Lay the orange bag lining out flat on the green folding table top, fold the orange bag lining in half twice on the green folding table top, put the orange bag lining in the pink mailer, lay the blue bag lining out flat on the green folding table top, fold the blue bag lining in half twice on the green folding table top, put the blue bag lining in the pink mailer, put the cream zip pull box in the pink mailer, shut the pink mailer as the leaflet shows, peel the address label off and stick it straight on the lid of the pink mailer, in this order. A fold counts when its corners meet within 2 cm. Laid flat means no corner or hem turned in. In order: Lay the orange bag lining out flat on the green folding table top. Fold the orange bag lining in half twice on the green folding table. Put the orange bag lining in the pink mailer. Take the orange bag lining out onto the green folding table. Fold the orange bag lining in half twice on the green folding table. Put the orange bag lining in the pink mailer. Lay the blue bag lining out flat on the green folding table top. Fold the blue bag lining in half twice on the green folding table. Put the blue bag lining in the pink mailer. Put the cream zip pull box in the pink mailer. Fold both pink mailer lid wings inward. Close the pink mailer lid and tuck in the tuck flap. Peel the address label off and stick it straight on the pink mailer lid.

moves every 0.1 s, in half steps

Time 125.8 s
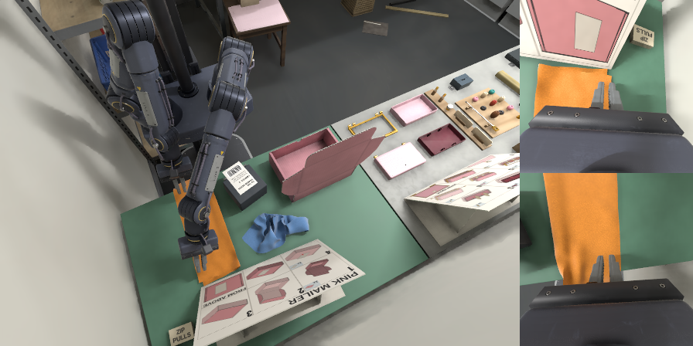C563 R424724344501593462410485460003e422597396 L449724276496581441411470466008e475641377

R500500502 L502498502500500500497
R500498502500500500497
R500504502 L502502502
R500520502 L500518502
R500534502 L500534502
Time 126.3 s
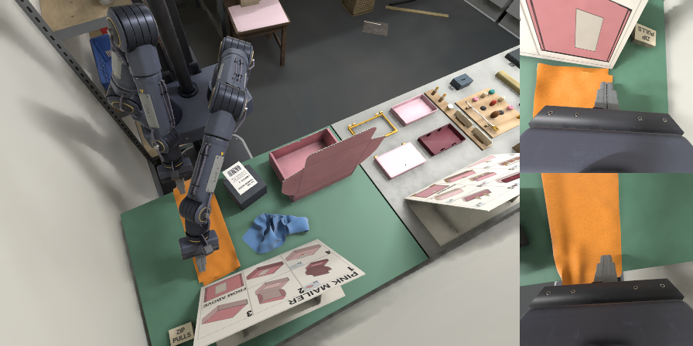C563 R424727344501593462410485460000e424599395 L449726276496581441411470466000e475642377

R500536502 L500538502
R500528502 L500528502
R500522502 L499522504
R500516500 L502514502
R499508494 L506508499
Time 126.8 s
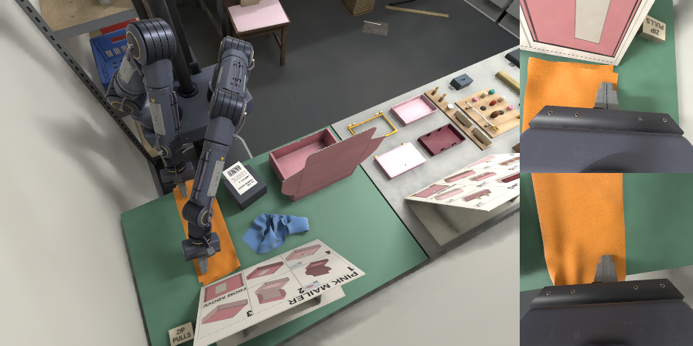C563 R424733344501593462410485460000e433605392 L449732276496581441411470466000e473646375

R496502487 L511506495
R495502481 L515506494
R493502481 L517506496
R492502483 L517506496
R492502485 L514506498
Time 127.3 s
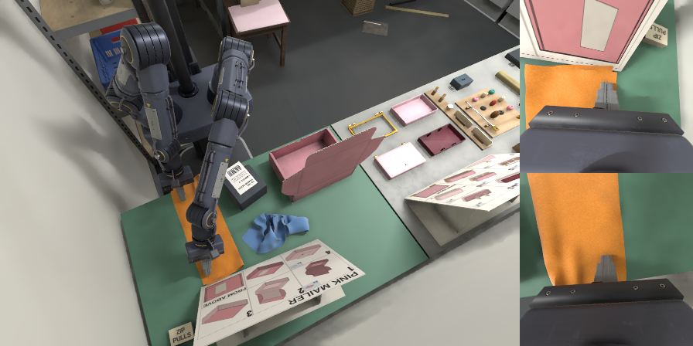C563 R423733339502593462410485459000e430605388 L452732274496580441411470466000e476648375

R495502489 L508506499
hold
hold
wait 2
R494488501 L500492500
R488476500 L496480497
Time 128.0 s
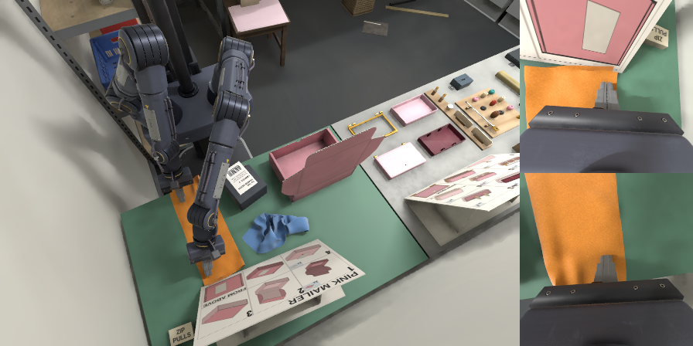C563 R422732338501593463410485459000e429604387 L453732274496581441411470466000e476648375

R474478498 L488478488
R462488497 L478484481
R454498496 L477496477
R460500496 L479500477
R474508498 L488508486
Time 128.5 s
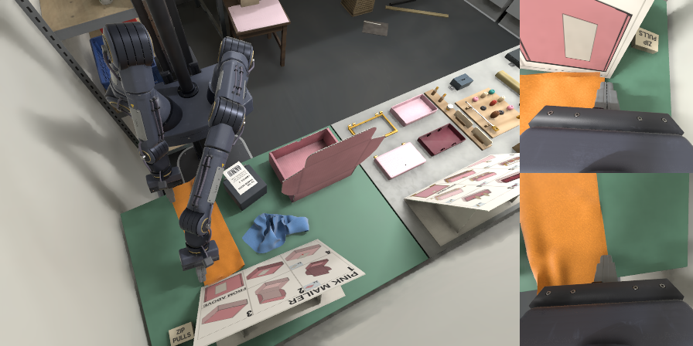C563 R413730337501593462410485459000e423602384 L448730268496581442411471466000e472655374

R488514500e520518487 L495512495
R496518501 L500516500
R499516504 L500516502
R499510508 L500510502
R498504512 L499508504
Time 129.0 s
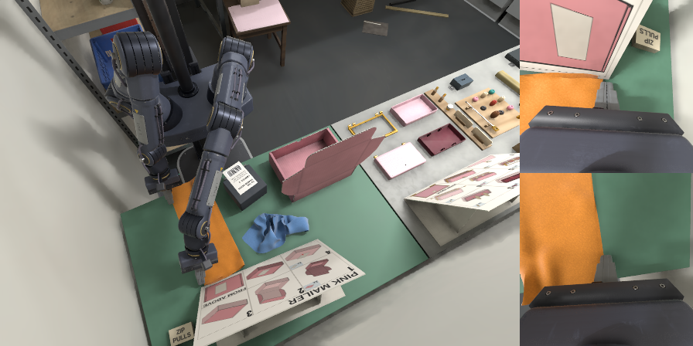C563 R411733337501593462410485460000e427605382 L448732267496581441411470466000e470658373

R496506514
R494506515
R494504515
R494504515
hold
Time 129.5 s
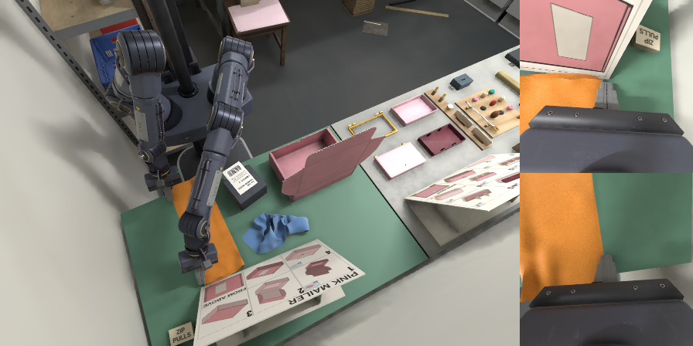C563 R411733340502592462410485460000e429606383 L448732267496580441411470466000e470658373

hold
hold
R497504506 L501492504
R497502506 L501474506
R497492506 L498456516
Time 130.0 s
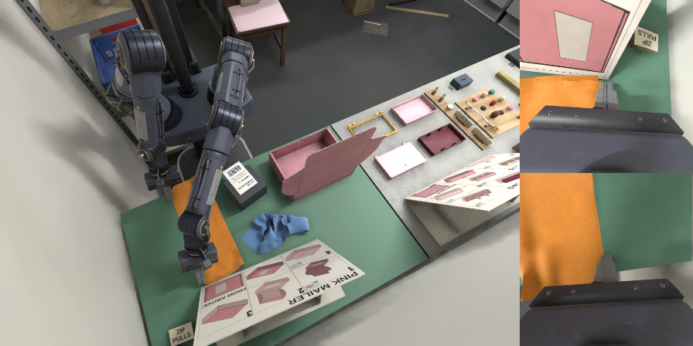C563 R410733340501593462410485460000e429606384 L448730268496581441411470466000e471656373

R499478504502500502535 L496452530500500500535
R508464501500500500500 L497458534
R518458500 L500470530
R527456498 L501482520e515474510
R531458496 L504488515
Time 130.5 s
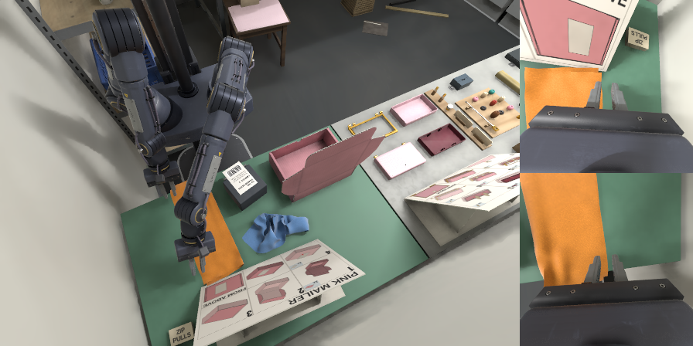C563 R414724340501593462410485459028e418597390 L447722274496581441411470466025e473643377

R522472499
hold
hold
hold
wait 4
R502500502
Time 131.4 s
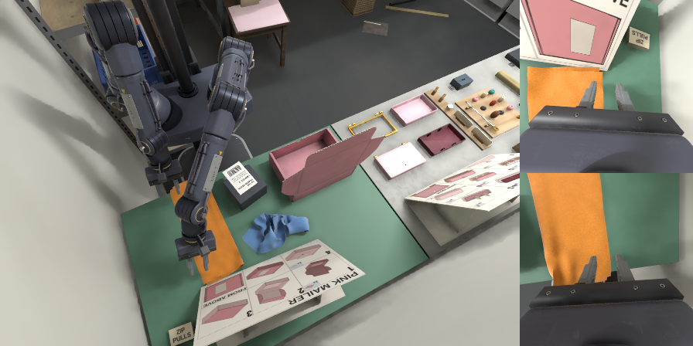C563 R416721340501593462410485460035e415594392 L447721275496581441411471466035e474642377

hold
hold
hold
R499506496500500500497 L501504494500500500497
R495514491 L502512484
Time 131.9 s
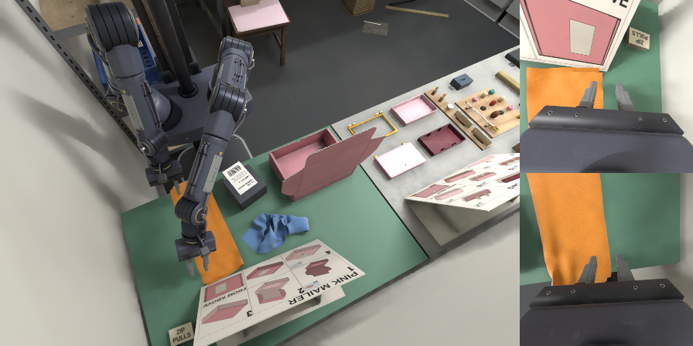C563 R416722339501593462410485460035e415595391 L447722274496581442411471466035e474643377

R494518487 L503518480
R494516487 L503516480
R493516489 L503514480498500500497
R495516489500500500497 L503514480
R495516489 L504516484500500500497
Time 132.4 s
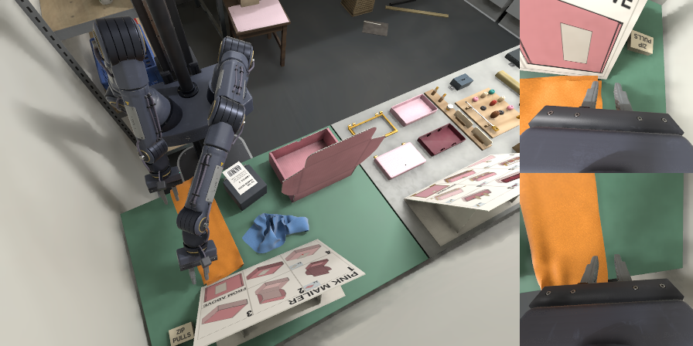C563 R414727335501593463410485460029e419599385 L448727268496581441411471466026e472653374

R497518492500500500497 L504518486
R497520495 L503518492500500500497
R500520500498500500497 L500520498
R500520502 L500520502498500502497
R500518502500500500497 L499518504
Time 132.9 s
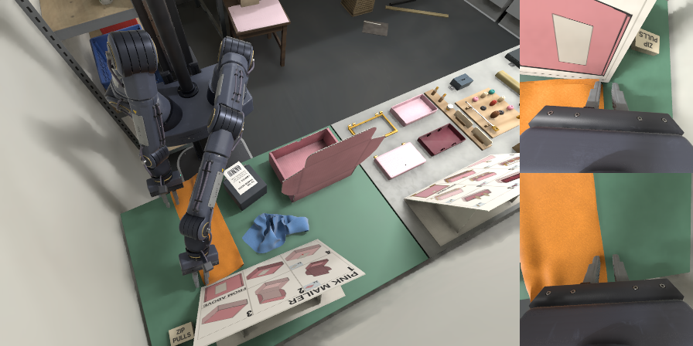C563 R414732334501592462410485460020e425604381 L449732266495581441411470466020e471660373

R497512506 L501512504500500500497
R495510509500500500497
R494510513 L500512502502500500497
R490508515501500504497
R489508519 L497510504500500500497
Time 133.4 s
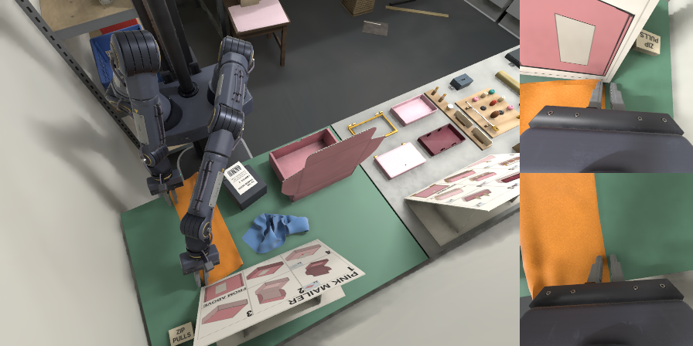C563 R414733336502592462410485460014e426605381 L449732266496581441411470466010e471660373

R487508518501500504497
L497510504502502500497
R490508511502498502497
L500508502500500500497
R491508509503500505497
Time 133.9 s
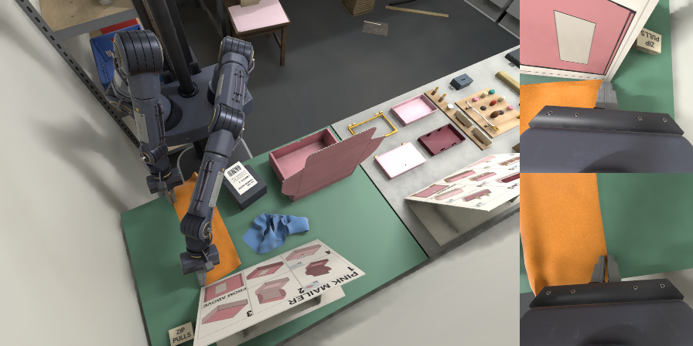C563 R413733338503592461410486459000e427605382 L449732267496581441411470466000e471660373

hold
hold
hold
hold
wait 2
R493504505 L500504500
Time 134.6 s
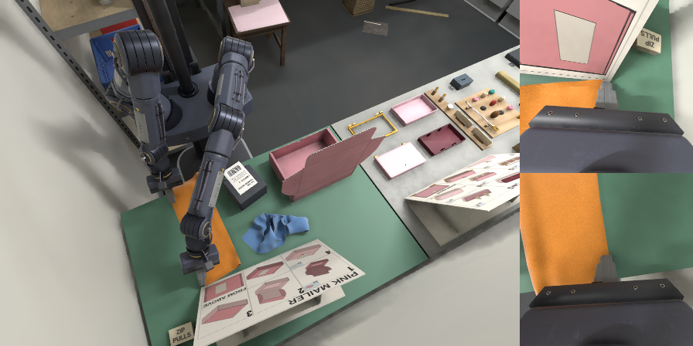C563 R413733338502592461410485460000e427605383 L449732267496581441411470466000e471660373

R493494505 L498494500
R494484501 L498484500
R495482489 L492480501
R497486477 L488486502
R496494471 L484494500
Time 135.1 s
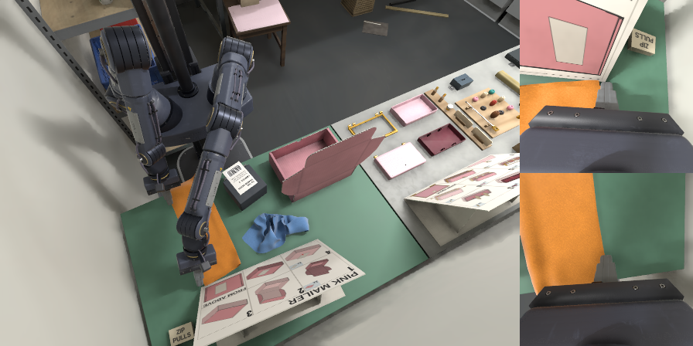C563 R412730334501593462410485459000e422602382 L447730266496581441411470466000e470659373

R496498473 L486498500
R498498484
hold
R500498502
hold
L500498502
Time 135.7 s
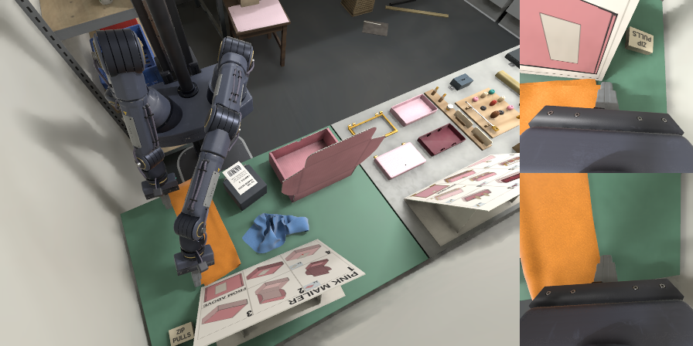C563 R411730331501593462410484459000e419602379 L446730266496581441411470466000e468660373

hold
R498500512 L502498502
R492500529 L506498503
R489502539e528506520 L508500503
R489504537 L508504503
